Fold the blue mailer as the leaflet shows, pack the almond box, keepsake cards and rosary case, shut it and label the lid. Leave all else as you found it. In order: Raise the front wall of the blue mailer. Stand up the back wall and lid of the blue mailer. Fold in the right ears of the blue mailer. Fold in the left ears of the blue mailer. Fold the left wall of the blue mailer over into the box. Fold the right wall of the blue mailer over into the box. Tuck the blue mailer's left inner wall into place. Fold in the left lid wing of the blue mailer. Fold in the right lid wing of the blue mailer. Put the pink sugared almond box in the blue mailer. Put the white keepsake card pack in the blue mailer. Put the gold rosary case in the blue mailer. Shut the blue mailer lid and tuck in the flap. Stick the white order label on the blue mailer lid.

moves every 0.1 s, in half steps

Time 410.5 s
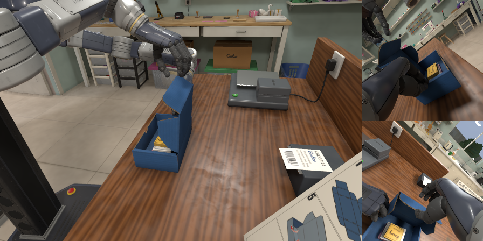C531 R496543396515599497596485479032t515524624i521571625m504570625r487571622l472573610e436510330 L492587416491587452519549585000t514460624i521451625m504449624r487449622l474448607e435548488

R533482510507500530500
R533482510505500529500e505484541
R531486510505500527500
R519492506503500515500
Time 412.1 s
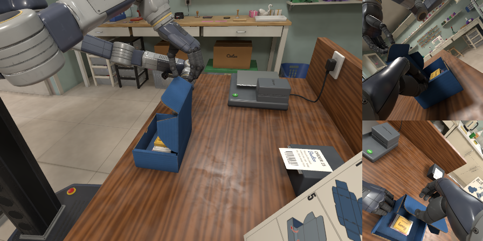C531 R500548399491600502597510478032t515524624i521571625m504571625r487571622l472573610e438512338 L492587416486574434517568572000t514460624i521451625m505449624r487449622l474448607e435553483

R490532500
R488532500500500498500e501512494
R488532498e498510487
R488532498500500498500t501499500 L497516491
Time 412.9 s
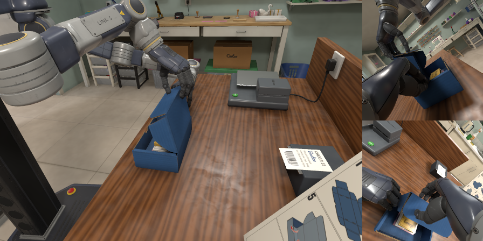C531 R494561400497600501597503478033t515523624i521571625m504571625r487571622l472573610e438518334 L492587416486574434517568572000t514460624i521451625m505449624r487449622l474448607e435553483

R473530503498500489500
R484522501
hold
hold
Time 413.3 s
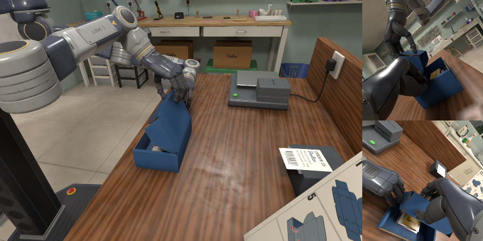C531 R490565401502600500597498478033t515523624i521571625m504571625r487571622l472573610e438521333 L492587416486574434517568572000t514460624i521451625m505449624r487449622l474448607e435553483

R486516499498500489500
R473528501496500477500t500501501
R469534503494500475500e499510496
R471534503494500475500e501508506
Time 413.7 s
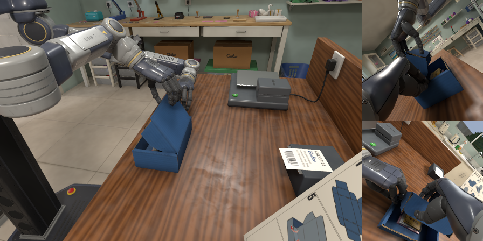C531 R486569402515599497596485478035t515521625i521571626m504571625r487571622l472573610e438522332 L492587416486574434517568572000t514460624i521451625m504449625r487449622l474448607e435553483

R473534501494500475500t500504500e502510511 Li500505498
R475536502494500475500
R480536500495500473500t500505499i500499500m500499500
R482536501494500475500 Li499503499
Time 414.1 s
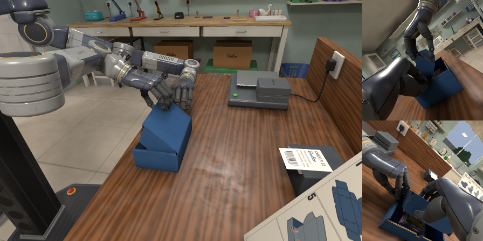C531 R481574403535594493591465480035t515522625i521572626m504572625r487571622l472573610e438525335 L492587417486573433517568571000t514461624i521453624m505449625r487449622l474448607e435554483

R488526498497500485500i500498500
Rt501504499i500497499m500497500
Rt501504499i500496499
Rm500496500
R498512498i500498500m500498500l500497500
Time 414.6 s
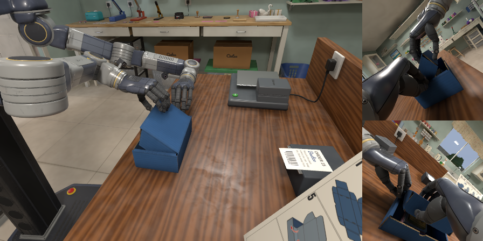C531 R480576404542590491588457480035t515523624i521573625m504573626r487571622l472573610e438526336 L492587417486573433517568571000t514460624i520452625m505449625r487449622l474448607e435554483

R494520499499500494500t500507499i500496499
R490530498497500485500t501508499m500497499
R488534498497502483500
R490532500497502485500
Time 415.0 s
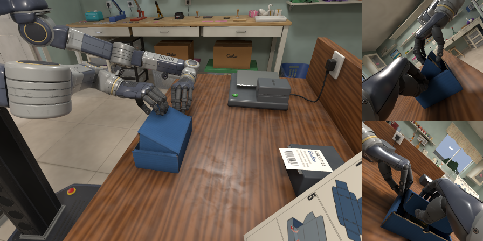C531 R478580404550586489584449481033t515524624i521572625m504573625r487571622l472570610e439530340 L492587416486573433517568571000t514460624i520452625m505449625r487449622l474448607e435554483

R496518499497500491500
R500506498501500496500r500499500
Re500498502
Rt500507499
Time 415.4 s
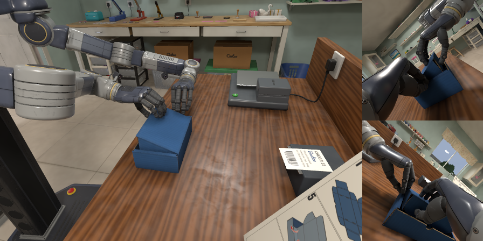C531 R477582404554583488581445481033t515524624i521571625m504572625r487571622l472570610e439531341 L492587416486574434517568572000t513460624i520452625m504449624r487449622l474448607e435553483

L497516493
R502502498499500504500t500505499i500498500m500498500
R503500496501502514500t500502500i500499500m500499500
R505496495505502527500t500499500i500501500m500501500r500501500l500501500
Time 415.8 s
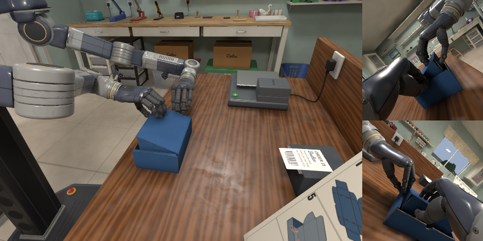C531 R477582404550586488584448481034t515522625i521571625m504572625r487570622l472570610e439531341 L492587416486574434517568572000t513460624i520452625m504449624r487449622l474448607e435553482

R505494495508500534500t500499500i500502500m500502500r500503500l500503500e497486471
R505496495508500534500t500499499i500504500m500503500r500504500l500504500
R505496495507500532500t500499499i500504500m500503500r500504500l500504500
R503498496507500532500
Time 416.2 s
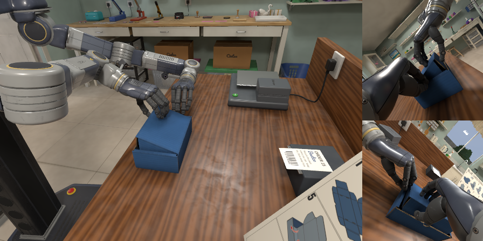C531 R477581404528596493593472478041t515519624i521575625m504576625r487574622l472574610e438529335 L492587416486574434517568572000t513460624i520452625m504449624r487449622l474448607e435553483

R500502498507500532500t500499500m500501500
R498508498507500528500e497502485
R498514498506500523500i500498500e497504491
R498518498505500517500e498506498
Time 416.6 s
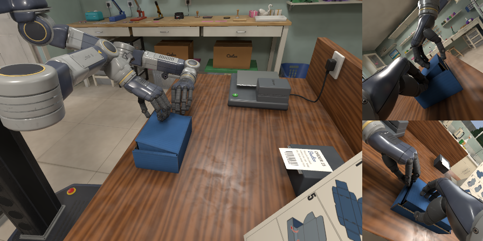C531 R476583404507600498597493477044t515518624i521576625m504578625r487575622l472575610e437529333 L492587416486574434517568572000t513460624i520452625m504449624r487449622l474448607e435553483

R496524499504500513500e498514500
R496524497501500508500i500498500e498514500
R498522498
R498518498i500498500
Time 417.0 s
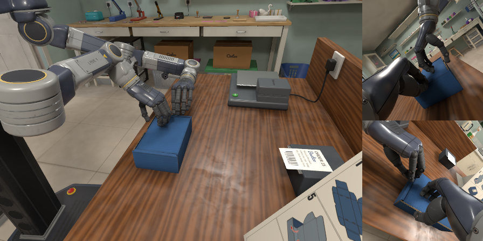C531 R476587404501600500597499477043t515518624i521575625m504577625r487575622l472575610e437531332 L492587416486574434517568572000t513460624i520452625m504449624r487449622l474448607e435553483

R498514500502500502500m500499500
Rm500499501
Ri500499500
R496514499
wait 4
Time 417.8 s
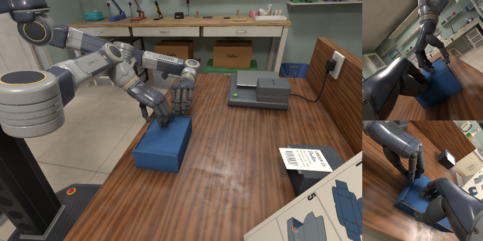C531 R476587404502600500597498477041t515518624i521573625m503576625r487575622l472575610e437532332 L492587416486574434517568572000t513460624i520452625m504449624r487449622l474448607e435553482

hold
Ri500500501
Rm500501502
Ri501501501
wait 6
Ri501502500
hold
hold
R494504499t500505500i500497501m501496501r500495500l500498499
R492492499
R494482499i499496500m500494500
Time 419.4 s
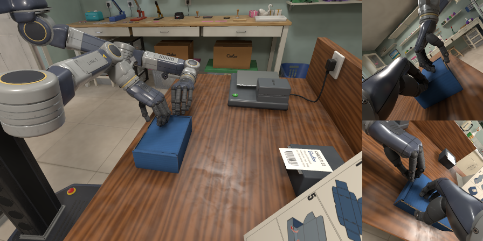C531 R475587404500600500597500477036t515522624i521572626m504574626r487572622l472573609e437531332 L492587416486574434517568572000t513460624i520452625m504449624r487449622l474448607e435553482

R496474499m500499499
R497474495500498498500t501507499i500495499m500498499
R497474491501498494500t500501500i500498500 L497514493
R501474484502498488500t500504499i500497499m500497499e497480481 L497500493
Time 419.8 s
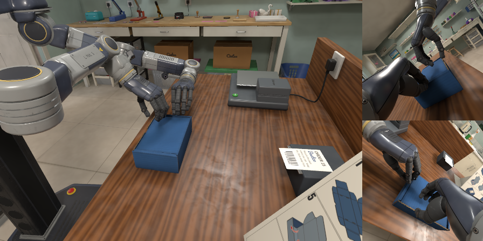C531 R474581403502600500598498478028t515526624i521568625m504571625r487571622l472573609e437529331 L492587416486574434517568572000t513460624i520452625m505449624r487449622l474448607e435553483

R502476476501496482500t500497500i500502500m500499500 L497486495506498501500
R506478467503494474500 L494472499508496501500
R505478460503494470500t500497501 L490462508510492500500e487482540
R505478458504494468500 L487460518516488499500
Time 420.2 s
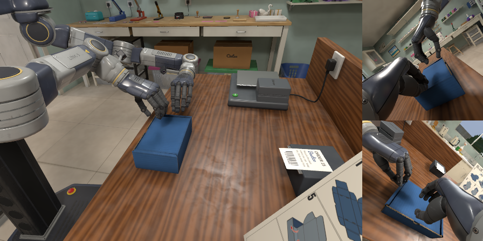C531 R477576396520598502596480482031t515524624i521569625m504570625r487571622l472573609e434526322 L492583416488577438514563576000t513460624i520452625m504450625r487449622l474448607e433552489

R507480459504492466500 L484460523520484500500
R508482457504492466500 L483462527524482500500
R508482455504492468500 L483462529526480501500
R508482457504492468500e467496447 L483462529526480501500
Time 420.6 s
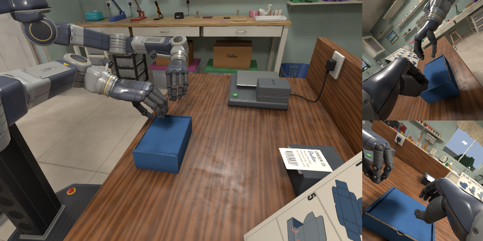C531 R480571387544589506589457487031t515523625i521570625m504570625r487570622l472573609e427526310 L489574423495588452503548588000t513460624i520452625m504450625r487449622l474448607e426546503

R508482457504494466500e466498451 L481462529526480501500
R508482457504494466500e462504451 L481464529526480501500
R508482457504492466500e459508456 L483464527527480499500
R510482457504492466500e457510456 L483462527527480499500e483428529
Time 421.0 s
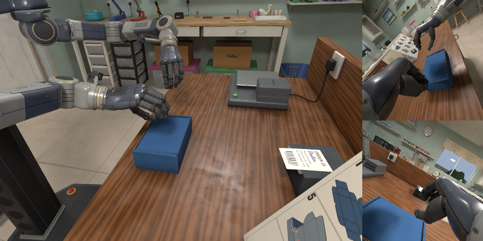C531 R482567378565575511576435490031t515523625i521570625m504570625r487570622l472573609e419526299 L486567430502596471488529595000t513460624i520452625m504450625r487449622l474448607e421533512

R510482457504492466500e455512457 L483466525524482500500
R512482455502492466500e457512466 L489480516516488501500
R514484458504494466500e463512471 L495494505
R523488461503494470500e469514478
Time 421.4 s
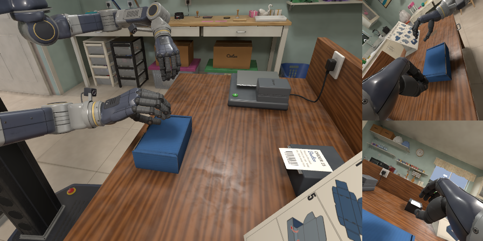C531 R486562368582555517557418493031t515523625i521570625m504570625r487570622l472573609e409529291 L483562435504599484479517596000t513460624i520452625m504450625r487449622l474448607e419523516

R535492466502494476500e480514488
R550502472501496482500e498510500
R567508479502498488500e516510513
R582514486e527510521
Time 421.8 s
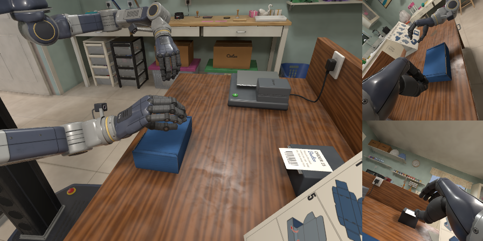C531 R497562362588543520545411493031t515523625i521570625m504570625r487570622l472573609e408531291 L484562435504599483479517596000t513460624i520452625m504450625r487449622l474448607e419523516

R583516489e534508528
R552510493500500500500
R514502499
hold
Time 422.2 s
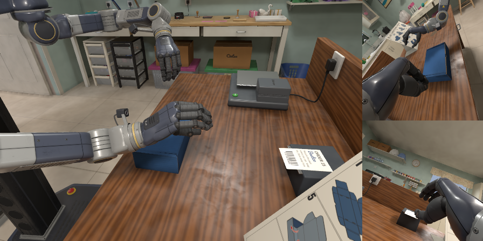C531 R509565360588543520545411493031t515523625i521570625m504570625r487570622l472573609e412532294 L484562435504599483479517596000t513460624i520452625m504450625r487449622l474448607e419523516

hold
hold
hold
hold
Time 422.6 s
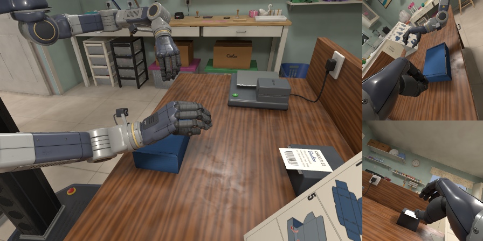C531 R509564360588543520545411493031t515523625i521570625m504570625r487570622l472573609e412532294 L484562435504599483479517596000t513460624i520452625m504450625r487449622l474448607e419523516

R498498502 L500500502
hold
L498498500
hold
hold
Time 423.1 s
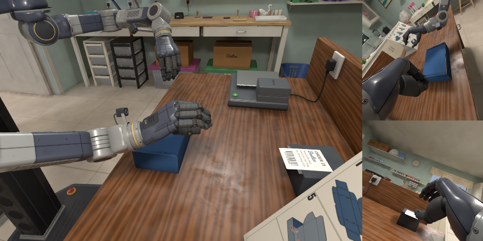C531 R509564360588543520545411493031t515523625i521570625m504570625r487570622l472573609e412532294 L484562435504599483479517596000t513460624i520452625m504450625r487449622l474448607e419523516

B503500500
B513499500
B526499500
B537498500
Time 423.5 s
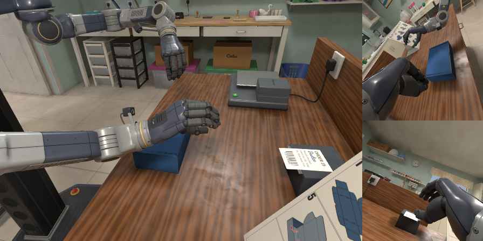C531 R516564359588543520545411493031t515523625i521570625m504570625r487570622l472573609e418532294 L491562434504599483479517596000t513460624i520452625m504450625r487449622l474448607e425523515

B541498500
B539498500
B532498499
B520499499
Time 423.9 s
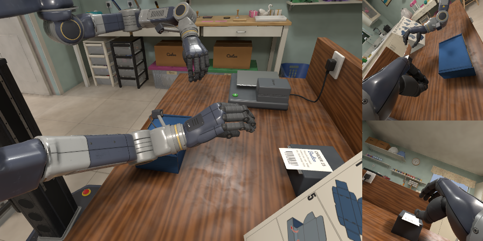C531 R534565357588543520545411493031t515523625i521570625m504570625r487570622l472573609e435532291 L508563431503599483479517596000t513460624i520452625m504450625r487449622l474448607e441523513

hold
hold
hold
hold
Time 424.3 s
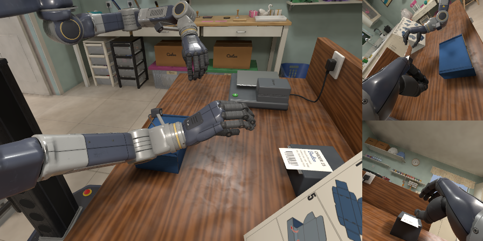C531 R532564357588543520545411493031t515523625i521570625m504570625r487570622l472573609e436532291 L507562432504599483479517596000t513460624i520452625m504450625r487449622l474448607e443523513

hold
hold
hold
hold
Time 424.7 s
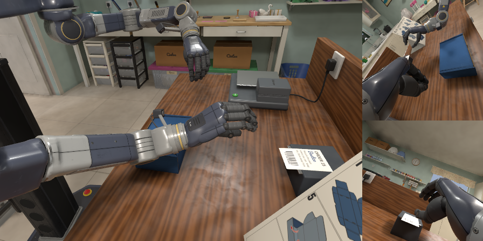C531 R533564357588543520545411493031t515523625i521570625m504570625r487570622l472573609e436532291 L508562432504599483479517596000t513460624i520452625m504450625r487449622l474448607e443523512

hold
hold
R533522496
R564544493500498500500
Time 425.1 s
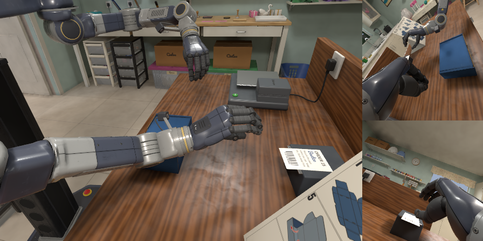C531 R538568356588543520545411493031t515523625i521570625m504570625r487570622l472573609e438534293 L508562432504599483479517596000t513460624i520452625m504450625r487449622l474448607e443523513

R568550494e524544537
R560548493e518546536
R546546494500498500500e520536536
R535544496e522526536
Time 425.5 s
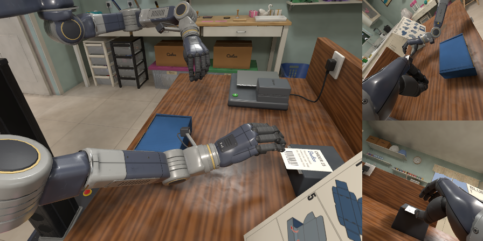C531 R551579355588543522545411494031t515523625i521570625m504570625r487570622l472573609e442542300 L508562432504599483479517596000t513460624i520452625m504450625r487449622l474448607e443523513

R527538497e522522536
R523532496
R521524496
R523516496
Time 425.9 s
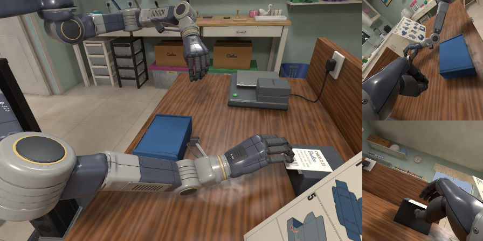C531 R557586354588543522545411494031t515523625i521570625m504570625r487570622l472573609e446546307 L508562432504599483479517596000t513460624i520452625m504450625r487449622l474448607e443523513

R525510496
R523506498
R513502498
hold
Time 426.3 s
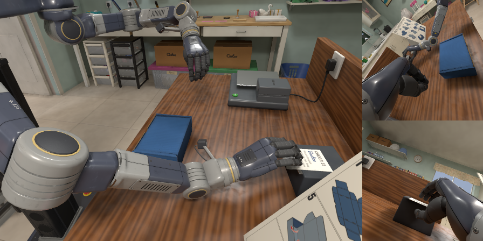C531 R561587353588543522545411494031t515523625i521570625m504570625r487570622l472573609e449547311 L508562432504599483479517596000t513460624i520452625m504450625r487449622l474448607e443523513

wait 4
R498496500
hold
hold
hold
Rt500506500i500496500m500496500r500495500l500494500
